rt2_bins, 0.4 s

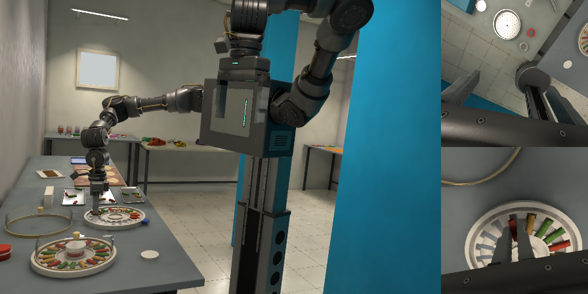R 482 -349 47, 0 0 -100, -35 -93 0, 10. L 488 404 486, 0 0 -100, 0 -100 0, 110. Base. Camera 1010 930 509, -67 -74 -13, -75 66 9

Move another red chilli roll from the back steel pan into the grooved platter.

0 128 128 123 127 127 128 232 128 128 128 128 128 128 0 128 128 128
